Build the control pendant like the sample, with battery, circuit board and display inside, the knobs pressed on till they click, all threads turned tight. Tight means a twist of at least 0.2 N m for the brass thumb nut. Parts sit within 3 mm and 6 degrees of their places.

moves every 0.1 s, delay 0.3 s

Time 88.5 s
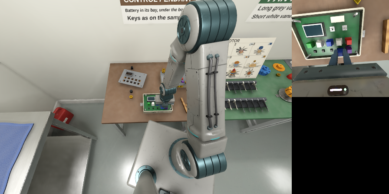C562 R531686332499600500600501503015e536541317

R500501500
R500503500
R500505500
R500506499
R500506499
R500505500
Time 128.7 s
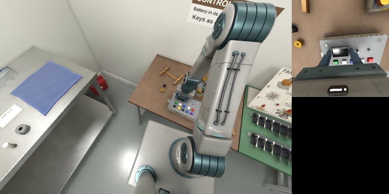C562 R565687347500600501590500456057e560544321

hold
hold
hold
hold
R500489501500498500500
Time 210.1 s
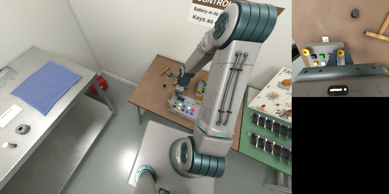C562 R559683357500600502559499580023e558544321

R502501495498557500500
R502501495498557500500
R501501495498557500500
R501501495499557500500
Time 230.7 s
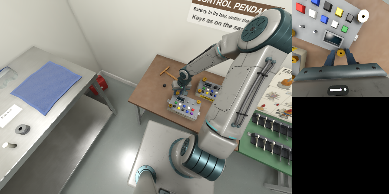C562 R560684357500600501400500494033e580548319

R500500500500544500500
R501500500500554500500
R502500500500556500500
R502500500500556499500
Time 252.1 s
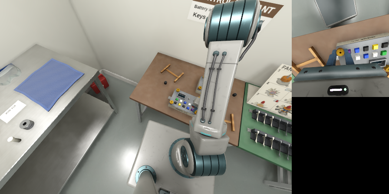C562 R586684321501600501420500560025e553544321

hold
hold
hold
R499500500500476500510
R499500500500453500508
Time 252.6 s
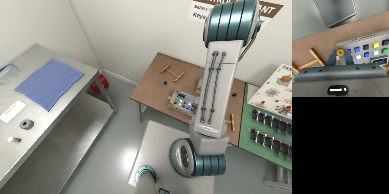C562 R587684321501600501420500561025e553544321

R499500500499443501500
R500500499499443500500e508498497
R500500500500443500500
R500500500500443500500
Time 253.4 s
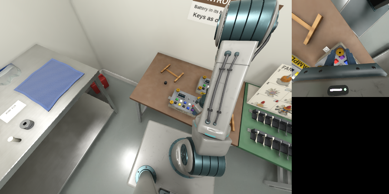C562 R586684321501600501424501435033e561541318

R500500500499443500500
R500500500499443500500
R500500500500443501500
R501500500500444501500
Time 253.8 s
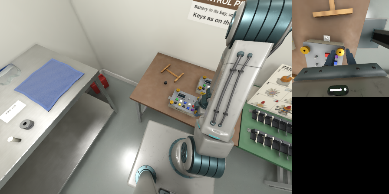C562 R586684321501600501495501400033e566540315

R500500500500444500500
R499500500500443500500
R500500499500444500500
R501500500500444500500
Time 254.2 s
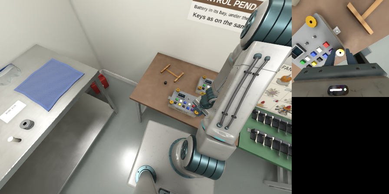C562 R586684321500600501570500429033e573539311

R500500500500444500500
R500500500500444500500
R500500500500444500500
R500500500500444500500
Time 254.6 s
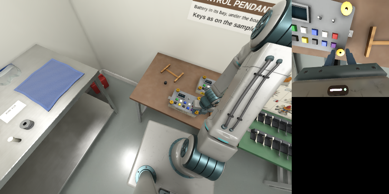C562 R587684321500600501600500503033e578539309

R500500500500444500500
R500499500500444500500
R500499500500444500500
R500500500500444500500
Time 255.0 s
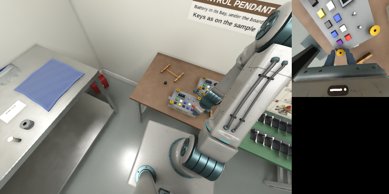C562 R587684321500600501566499575033e580539308

R500500500500444500500
R500500500500444500500
R500500499500444500500
R500500499500444500500
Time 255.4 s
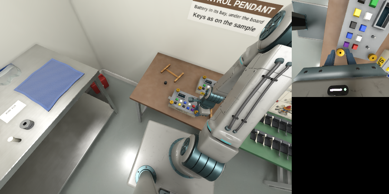C562 R587684321500600501490499599033e581539307

R500500500500444500500
R501500500501448500500
R500500500501467500500
R500500500500487500500
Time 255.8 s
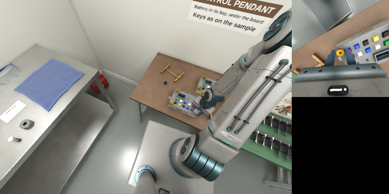C562 R587684321500600500420500560033e583539306

hold
hold
R500500500500524500486
R500500500500546500500
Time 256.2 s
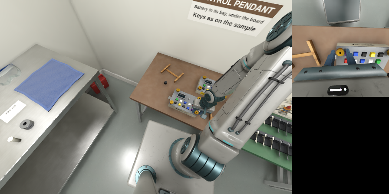C562 R587684321500600501406500533033e584539305

R500500500500556500500
R500500500500557500500
R500500500500557500492
R500500500500556500500
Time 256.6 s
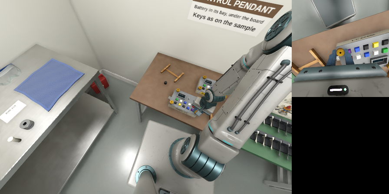C562 R587684321500600501435499576025e583539306

R500500500500556500500
R500500500500556500500
R500500500500556500500
R500500500500556500500
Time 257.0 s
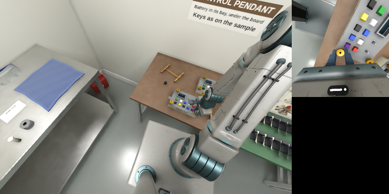C562 R587684321500600501512499599025e581539307

R500500500500556500500
R500500500500556500500
R499500499500556500500
R499500499500556500500
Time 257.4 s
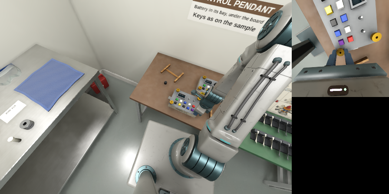C562 R587684321500600501581499559025e579539308

R499500499500556500500
R499500499500557500500
R499500499500557500500
R499500499500556500500e488501506
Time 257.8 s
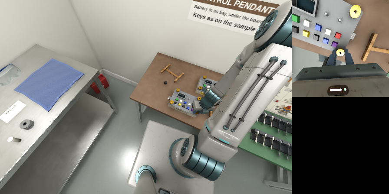C562 R587684321500600501598500481025e578539309

R499500499500556501500
R499500499500556501500
R499500499500556500500
R499500499500556500500
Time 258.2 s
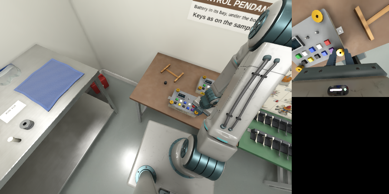C562 R587684321501600501552501415025e574539311

R499500500500556500500
R499500500500556501500
R499500500500556500500
R499500500500556500500
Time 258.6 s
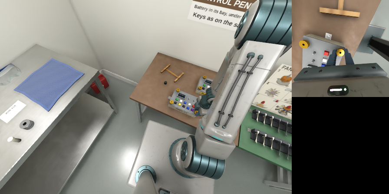C562 R587684321501600501473501404025e567540315

R499500500500556500500
R499500500500556500500
R499500500501556500500
R499500500501557500500
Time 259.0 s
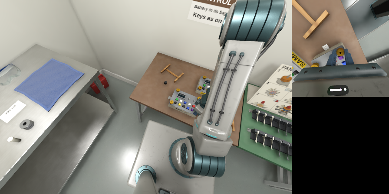C562 R587684321500600501412500453025e560542318

R499500500500557500500
R499500500500553500500
R499500500500534500500
hold
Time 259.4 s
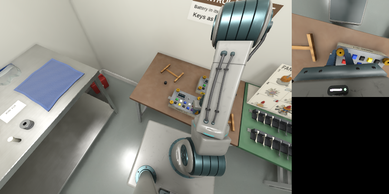C562 R586684321500600501406500533025e556543320

hold
hold
R499500500500477500510
R499500500500454500509e504498498
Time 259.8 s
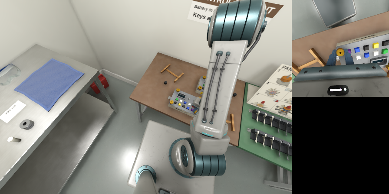C562 R586684321501600501420500560025e555543320

R500500500499443500500
R500500500499442500500
R500500500500443501500
R501499499500443501500
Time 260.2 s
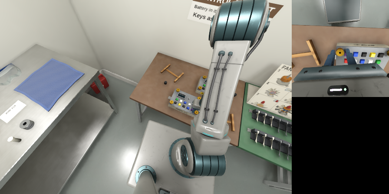C562 R586684321501600501401501512034e557543320

R501499500500443500500
R500500500500443500500e512497494
R500500500500444500500
R500500500500444500500
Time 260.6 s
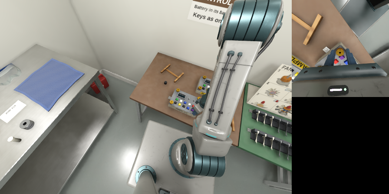C562 R586684321500600501424501435034e562541317

R500500500500443500500
R500500499500443500500
R500500500500444500500
R500500500500444500500
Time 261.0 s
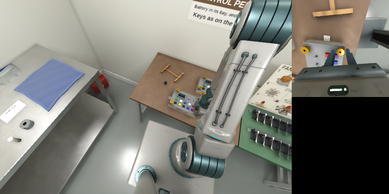C562 R586684321500600501495501400034e569539314

R500500500500443500500
R500500500500444500500
R500500500500444500500
R500500500499444500500
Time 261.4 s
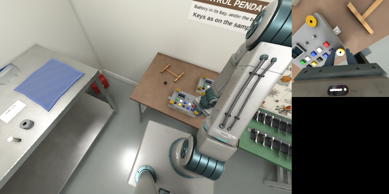C562 R587684321500600501570501429034e576539310

R500500500499444500500
R500500500500444500500
R500500500500444500500
R500500499500444500500
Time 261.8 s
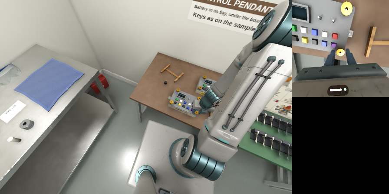C562 R587684321500600500600500503034e578539309

R500500500500444500500
R500499500500444500500
R501499500500444500500
R500500500500444500500
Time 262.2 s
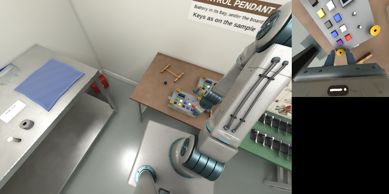C562 R587684321500600501566499575034e580539308

R500500500500444500500
R500500500500444500500
R500500500500444500500
R500500500500444500500e502500500
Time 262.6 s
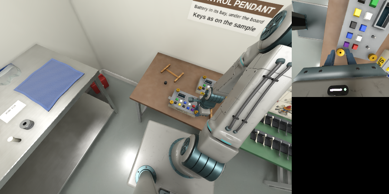C562 R587684321500600501490499599034e581539307

R501500500500444500500
R500500500500448500500
R500500500500466500500
hold
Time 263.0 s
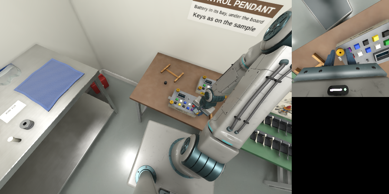C562 R587684321500600501420500560034e583539306

hold
hold
R500500499500523500486
R500500499500546500500
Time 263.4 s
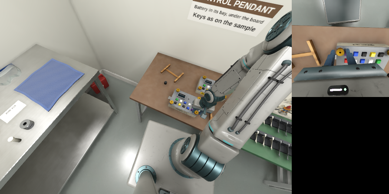C562 R587684321500600501406500534034e584539306

R500500500500556500500
R500500500500557500500
R500500500500557500494
R500500500500556500500
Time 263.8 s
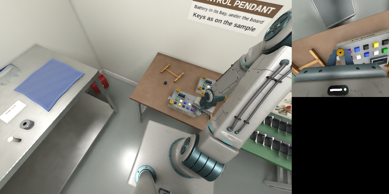C562 R587684321500600501435500576024e582539306

R500500500500556500500
R500500500500556500500
R500500500500556500500
R500500500500556500500
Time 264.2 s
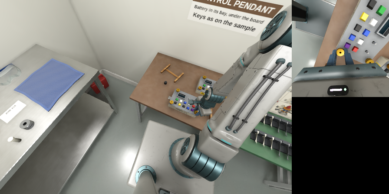C562 R587684321500600501512499599023e581539307

R500500500500556500500
R500500500500556500500
R500500499500556500500
R500500499500556500500
